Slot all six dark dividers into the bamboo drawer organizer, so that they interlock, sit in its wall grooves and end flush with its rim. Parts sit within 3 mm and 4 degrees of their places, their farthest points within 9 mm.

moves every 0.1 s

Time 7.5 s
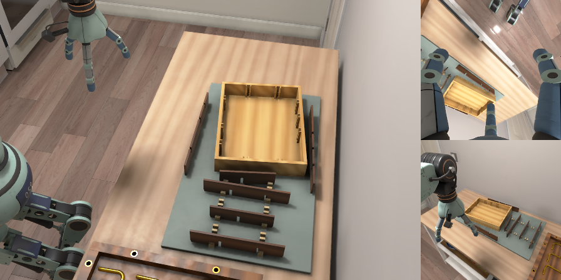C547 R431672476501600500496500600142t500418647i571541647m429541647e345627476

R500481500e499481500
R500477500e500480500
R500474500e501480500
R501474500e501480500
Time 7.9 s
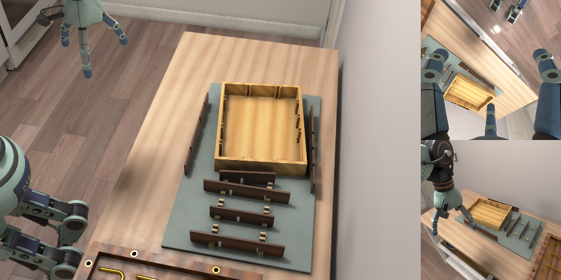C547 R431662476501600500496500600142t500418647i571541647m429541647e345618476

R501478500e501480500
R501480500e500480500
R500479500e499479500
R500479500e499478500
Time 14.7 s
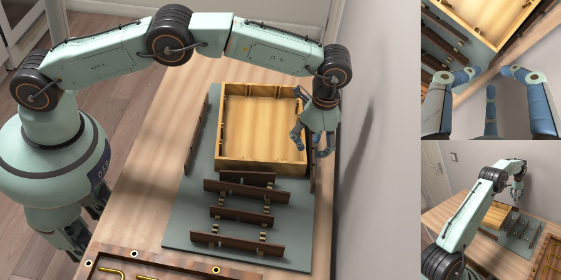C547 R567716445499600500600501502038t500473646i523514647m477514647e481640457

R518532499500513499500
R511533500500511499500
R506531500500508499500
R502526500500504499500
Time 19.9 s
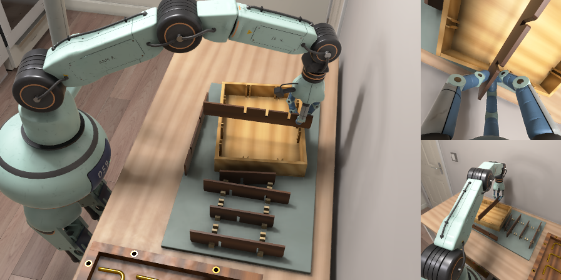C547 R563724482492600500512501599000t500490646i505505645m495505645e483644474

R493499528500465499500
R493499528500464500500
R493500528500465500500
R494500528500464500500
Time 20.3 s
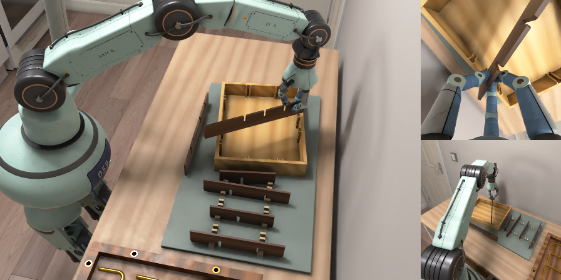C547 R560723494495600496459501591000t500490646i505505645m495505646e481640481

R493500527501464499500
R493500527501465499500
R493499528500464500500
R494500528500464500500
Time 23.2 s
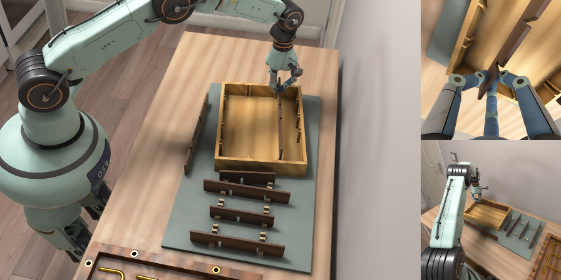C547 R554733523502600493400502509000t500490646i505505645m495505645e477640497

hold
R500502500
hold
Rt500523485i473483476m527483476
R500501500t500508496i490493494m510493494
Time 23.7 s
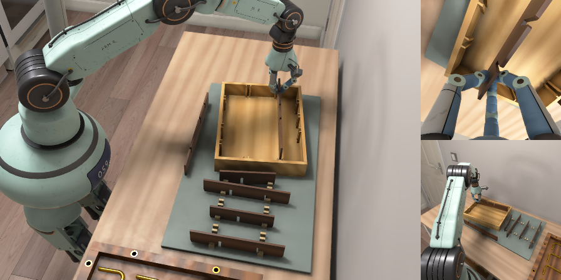C547 R554734523502600492400503509001t500489646i505505645m495505646e477641498

Rt500499500i501500500m499500500
R500500500t500497500i502501500m498501500
R500499500t500496499i504502499m496502499
R500493500t500487500i514507500m485507500
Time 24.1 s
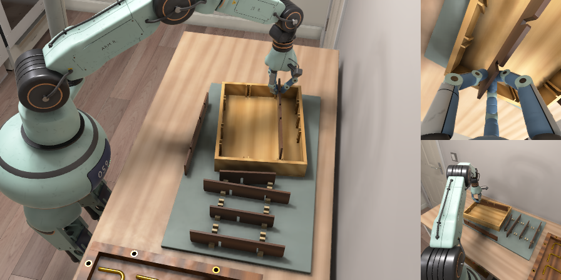C547 R554733523502600492400502509009t500485646i509507645m492507646e477641498

R500486500t500487500i515507500m483508500
R500478499501500500500t500493501i510505501m489505501
R500475495502500500500i504501501m496501501
R501481479502500501500
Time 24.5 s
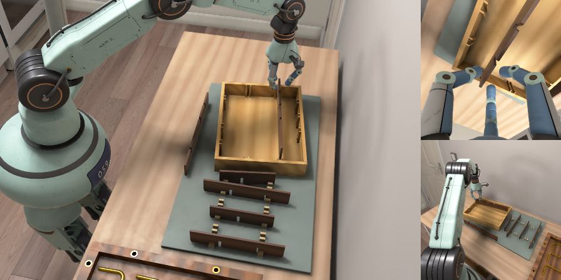C547 R554724522502600494400503509034t500475647i521513646m478513647e476637496

R501490462503500501500t500501500
R502497453503500501500
R502499451503499501500
R502500455502499501500
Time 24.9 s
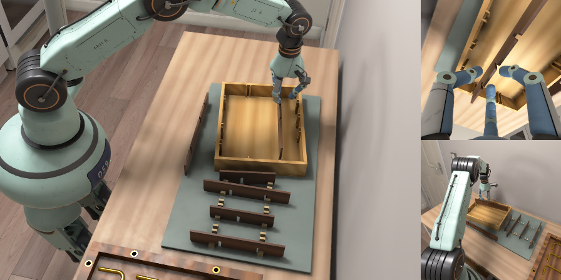C547 R555723502500600498400501508033t500476647i521512647m479512647e475631486

R501501462502500501500
R501506474
R501511487
R501514496
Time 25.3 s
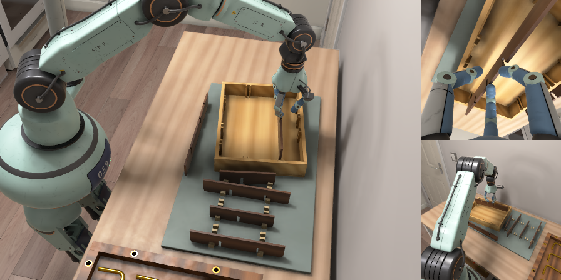C547 R555726492500600500400500508032t500476647i520512646m479512647e476630480

R500515499
R500517500
R500518500i501501501
R501518500m501500500
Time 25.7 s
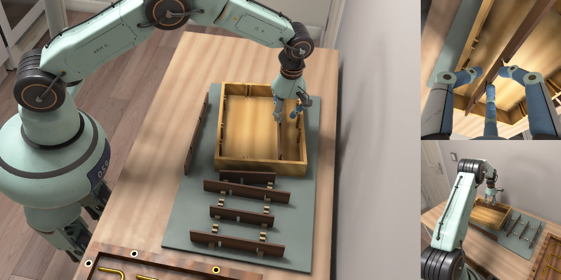C547 R555732492500600500400500508032t500476647i520511646m478512647e477633480

R501518500i502501501
R500516501
R500515501i502501502
R500511500
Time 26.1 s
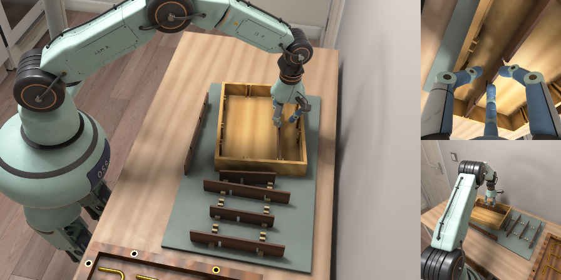C547 R555735492500600500400500508032t500476647i521511646m480512646e478635480

Ri502502502
hold
hold
R501502500t500497500i506505502m496503502
R497493500
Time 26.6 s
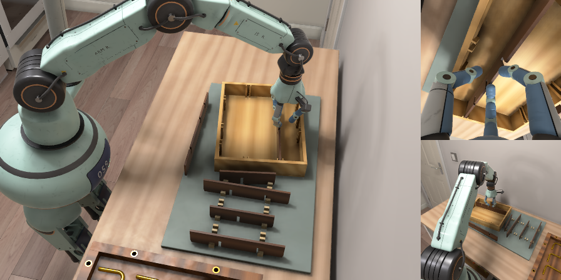C547 R555735492499600500400499508035t500474647i522513647m478512646e478635480

R480485500500501499500t500497500i507506502m495504502
R460481499500502499500i502501500m498501500
R445486498500503500500i499499499m500500499
R441494498500503500500i498498499
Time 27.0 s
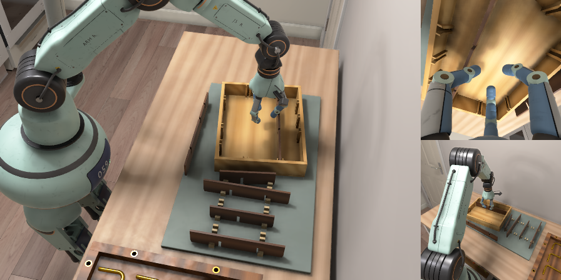C547 R537729492501600500401501512041t500472647i526515647m476514647e468620479

R439498499500503500500
R437500498500503501500i499499500
R436500498500503501500
R438501498500503501500
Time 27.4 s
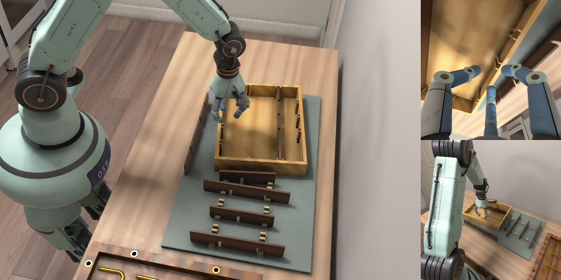C547 R510729491502600500401502516040t500472647i525514647m476514646e452605477

R442504498500503501500
R447508498500503502500
R464512499
R481514499500501501500
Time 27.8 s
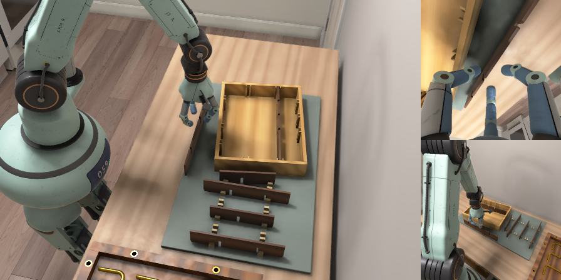C547 R491733490500600500402500520040t500472647i524514647m476514646e442599476

R493510500
hold
hold
hold
R502505500t500505500i495497500m504497500
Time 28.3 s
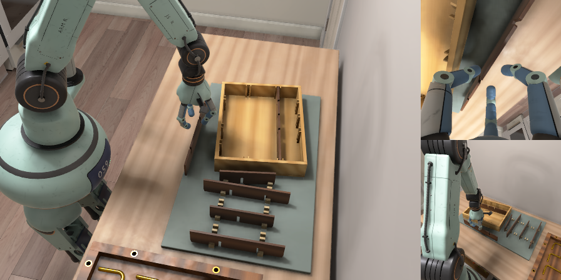C547 R490734490500600500402500520040t500472647i524514647m476514646e443600477

R503511500
R502516500t500505500i495497500m504497500
R500518500t500505500i495497500m504498500
R500516500t500505500i495497500m504498500
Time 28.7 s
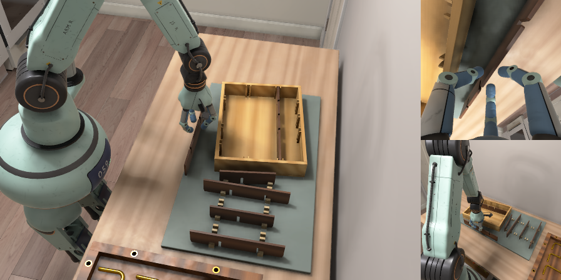C547 R491741490500600500402500520028t500478647i519511647m480511647e449603478

R500512500t500505500i495497500m504498500
R500507500t500505500i495497500m504498500
Rt500505500i495497500m504498500
Rt500505500i495497500m504497500
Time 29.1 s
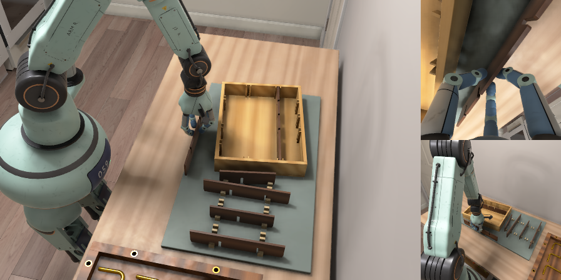C547 R491744490500600500402500520015t500485647i513508647m485509647e451605479

Rt500505500i495497499m504497500
R501500499t500503500i494497499m505497500
Rt500500499i498499499m505497500
Rm506497499
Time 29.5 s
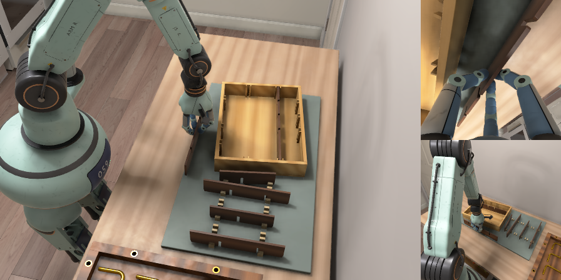C547 R491744490500600500402500520009t500487647i510506648m489506648e451605478

Rt500500499m506496499
Rm506496499
Rt500506497i493495496m508495495
R500499500t500518490i479487485m522487483
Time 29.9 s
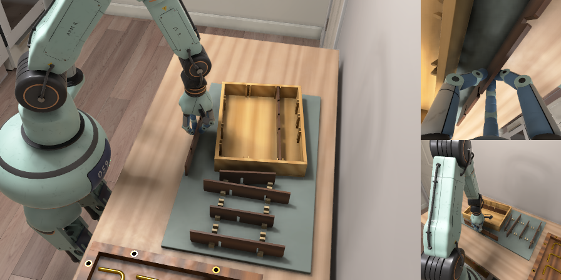C547 R491744490500600500402500520005t500486647i508505646m493504648e451605478

R500492500t500528482i469481472m532481469
R500482501t500531479i468481468m534480465
R500468501500501500500i469481469m533480466
R502457500500504500500i469481468
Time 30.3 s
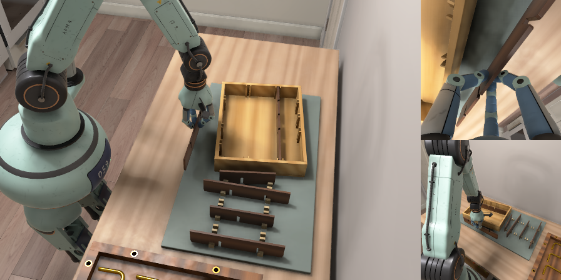C547 R491736490500600500402500520000t500489645i505504644m495504646e445601477

R505463500500516500500t500528480m533480465
R509476501500529500500
R513486502499535500500
R515490502499536500500
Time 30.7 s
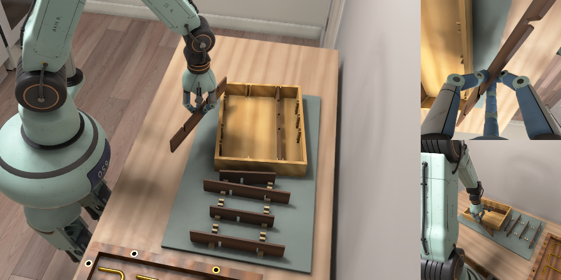C547 R495724491501600500416501554000t500489645i505504644m495504646e438597475

R515494502500536500500
R515495502500536500500
R516496502500536500500
R516497502500536499500
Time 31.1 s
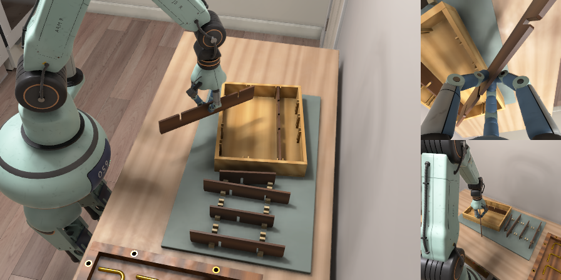C547 R501722491500600500455500589000t500489645i505504644m495504646e441598476

R516498502499537499500
R516499502499537499500
R517500502500536500500
R516500502500535500500i469480468
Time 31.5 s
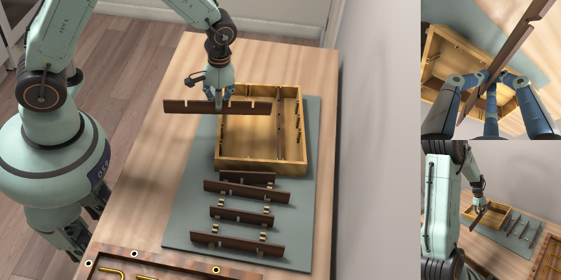C547 R508721492501600499508501600000t500489645i505504644m495504646e445601477

R516500502499536500500
R516500502499536499500
R517500502500536499500
R517501502500536500500
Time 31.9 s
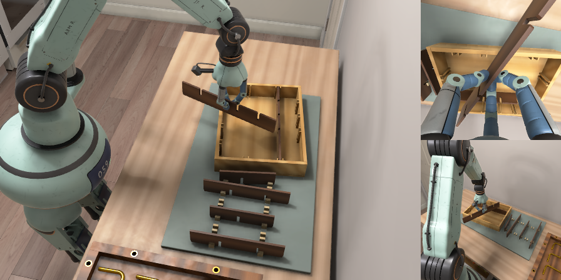C547 R515721493500600498558501581000t500489645i505504644m495504646e450604478

R516501502500536500500
R516502502499537500500
R516502502499537500500
R517503502500536500500
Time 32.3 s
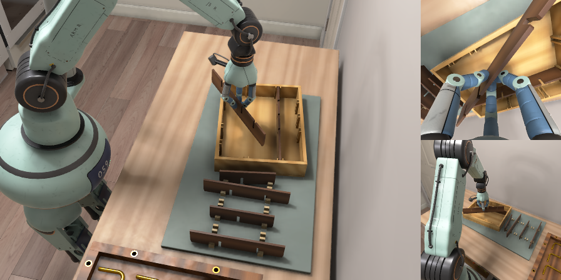C547 R522722494499600498592502539000t500489645i505504644m495504646e455608479

R515505501500534500500
R514506501500531499500
R511509502500522499500
R508511501500512500500
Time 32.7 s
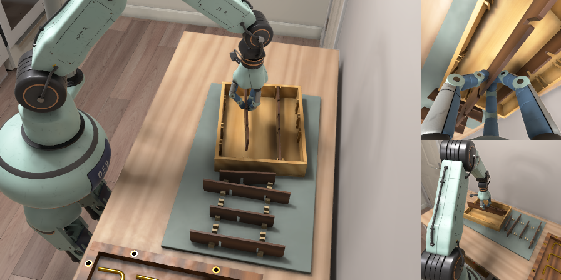C547 R528725495498600499600502496000t500489645i505504644m495504646e460612480

R505507501500505500500
hold
R499500500
hold
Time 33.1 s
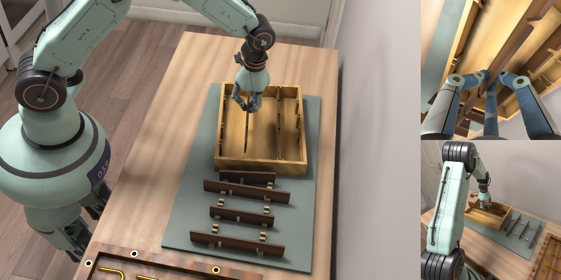C547 R530727495498600499600502492000t500489645i505504644m495504646e462614480

R500501500
R501505500500499499500
R500509499501499498500
R500509499
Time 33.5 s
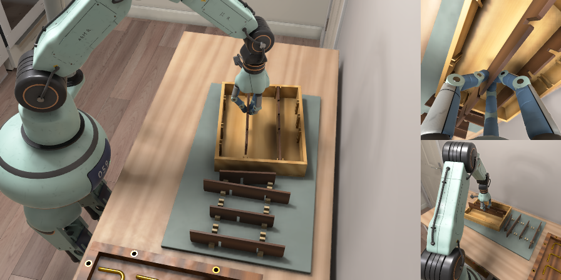C547 R530729495499600499600501493000t500489645i505504644m495504646e462614480

R500508500
R500509500
R500510500
R500511500
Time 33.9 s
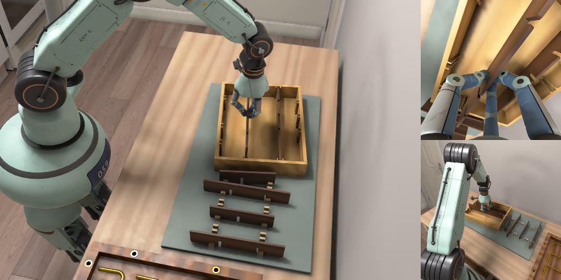C547 R530732495500600500600500493000t500489645i505504644m495504645e464615480

R499514500
R499511500
hold
hold
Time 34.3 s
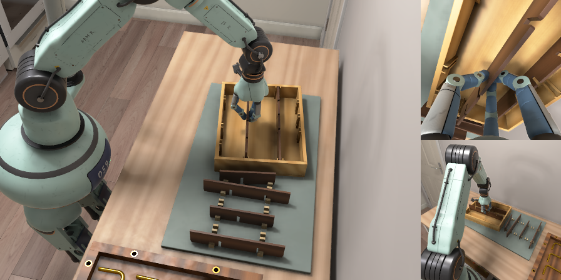C547 R530735495500600500600500493000t500489645i505505644m495504645e465617480

hold
R500508500
R500514500
R500519500
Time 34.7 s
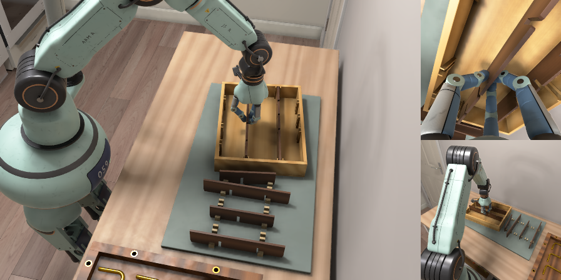C547 R530739495500600500600500493000t500489645i505504644m495504645e466618480

R500519500
R500517500
R499513500
R499509500
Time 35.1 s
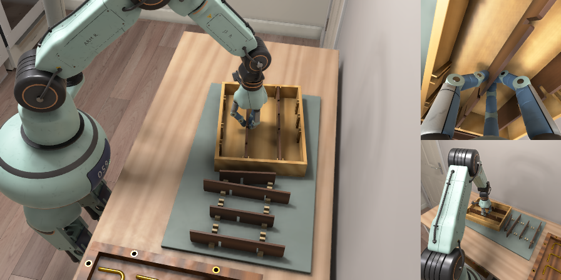C547 R530743495500600500600500493000t500489645i504505644m495504645e468621481

R500509500500500500500m533480466
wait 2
R500506500t500515492i482489487m519488486
R500503500t500500501i499500500m501500500
R500502500t500498500i502501500m499501500
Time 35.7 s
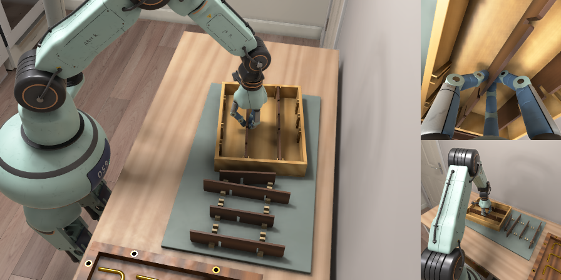C547 R530743495500600500600500493002t500488646i505505645m494505646e468621481

R501499499t500496500i503502500m497502500
R501492500t500489500i510505501m489506500
R500483498500499500500t500482500i515507501m484508500
R498473488500496500500t500487500i514506501
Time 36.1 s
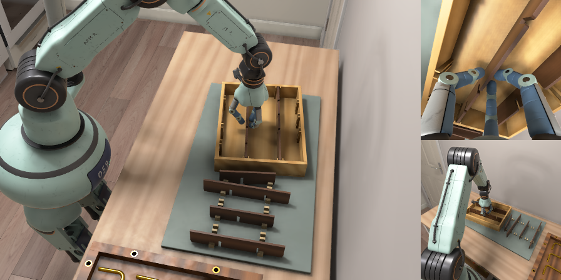C547 R530739494500600500600500493023t500476646i514510645m485510646e467619480

R497468475500492500500t500496501i510504501
R495477458500485500500
R493489445500477500500
R492497439500473501500m499500501
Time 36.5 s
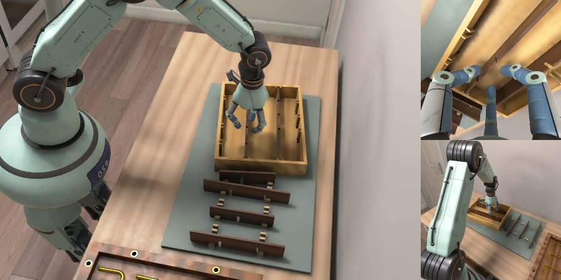C547 R528729478501600500599499515038t500472647i523513646m477514646e461612472

R493499440500473501500
R493501440500473500500
R493501439500473500500
R492500439499473500500
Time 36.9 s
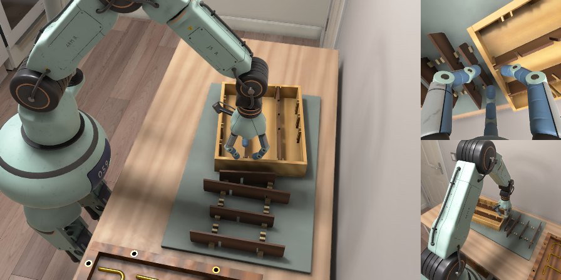C547 R525729451500600501585499553039t500472647i524514646m476514647e459611460

R492500438499473500500
R493500439499472500500
R493500440500473500500
R493501439500473500500
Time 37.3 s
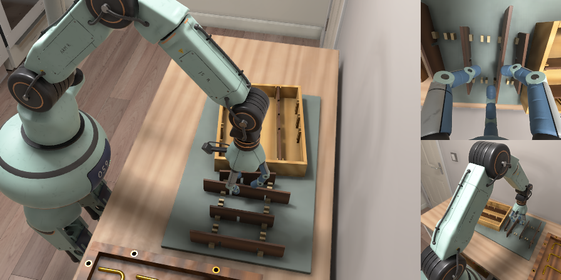C547 R521729425500600501557499582039t500472647i524514646m476514647e458612448

R493501440499473500500
R493504443499475500500
R494508449499479500500
R496513465499487500500
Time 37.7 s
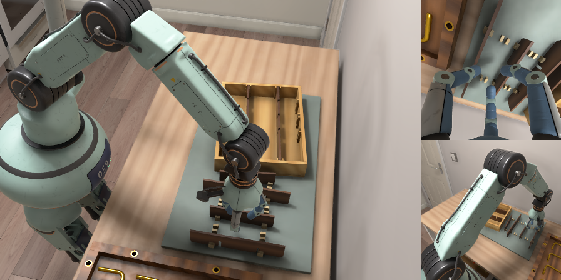C547 R518731400500600501524500597039t500472647i524514646m476514647e458618436

R498514482499495500500
R499509494
R500503499
hold
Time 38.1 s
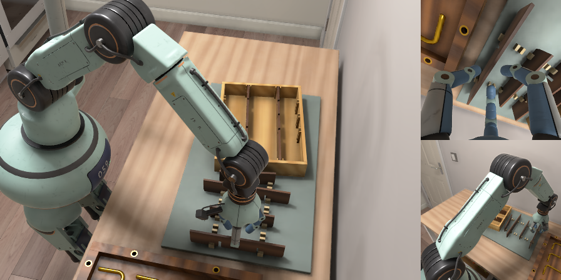C547 R518735395500600500520500598039t500472647i524514646m476514647e459620433

hold
R501505501t500506500i496498501m505497500
R501510502
R501515501t500506500i496498500m505497500
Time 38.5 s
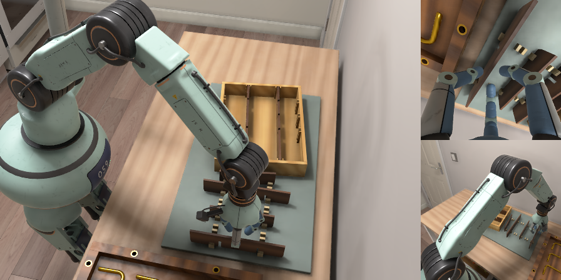C547 R518738396500600500520500598030t500478647i521512647m480512647e460622433

R500518500t500506500i494497500m505497500
R500517500t500506500i495497500m505497500
R500513500t500506500i495497500m505497500
R500507500t500506499i494497499m505497499
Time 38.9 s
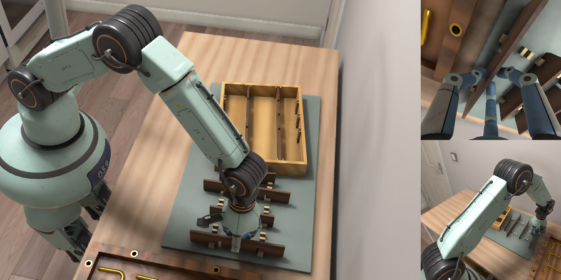C547 R518744395500600500520500598017t500485647i515509647m486509647e462625431

Rt500506499i495497499m505497499
Rt500503500i495497500m505497500
Rt500499500i496497500m504497500
R500500499i495497500m505497500
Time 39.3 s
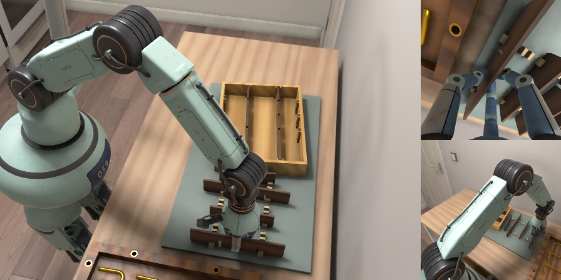C547 R518744395500600500520500598009t500486647i511506647m489506648e463625431

Ri494496499m506496499
Ri499499499m506496499
Rt500508497i492495495m508495495
Rt500520489i478487483m522487483
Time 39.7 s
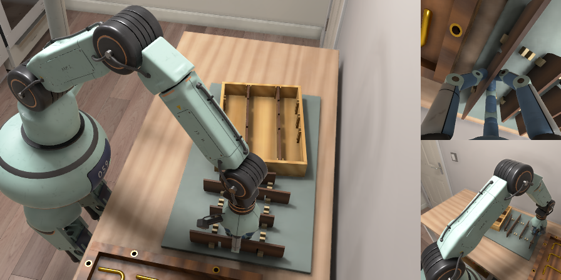C547 R518744395500600500520500598003t500486647i507504646m494504647e463625431

Rt500529481i467481470m532481469
R500499500t500530478i466480465m534480464
R500492500t500530479i467480466
R500482501t500529480
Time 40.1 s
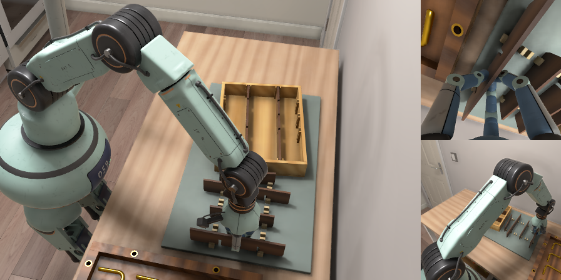C547 R518742395500600500520500598000t500489645i505504645m495504646e462625432

R500468504500499500500
R502458511
R506461528500499500500
R510470544500498500500
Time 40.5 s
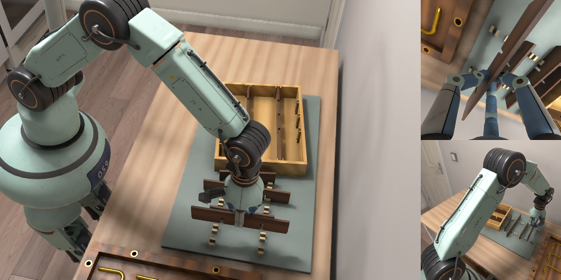C547 R520726404500600499518501598000t500489645i505504645m495504646e457616438

R512484554500497500500
R513494557
R513499558500498500500
R513500558500497500500
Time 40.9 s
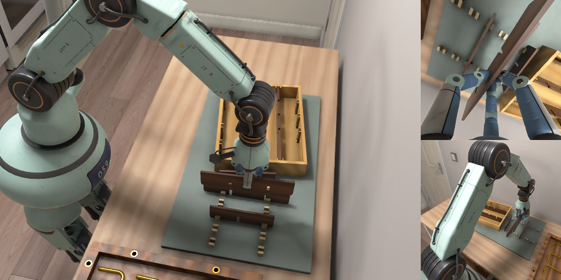C547 R526723428501600499515501599000t500489645i505504645m495504646e457611450

R514501559500497500500
R513501559501498500500
R513500558501498500500
R513500559500497500500
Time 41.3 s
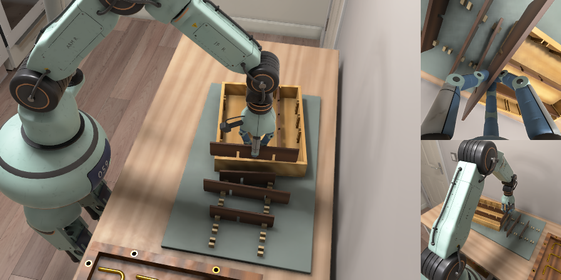C547 R531723454500600498511502599000t500489645i505504645m495504646e460611461

R513500559500497500500
R514500558
R513502554500498500500
R511505550
